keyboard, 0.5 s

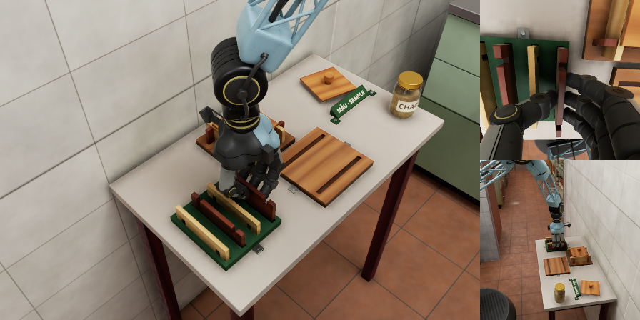R -3 706 596, 4 100 4, 71 -6 70, 3, tips 0 -14 175, 30 13 177, 0 13 177, -30 13 177. Camera 766, -2 73 69, 100 3 0

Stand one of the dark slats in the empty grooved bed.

> d25 r25 w34 q24 x3 thumb 0 -1 0
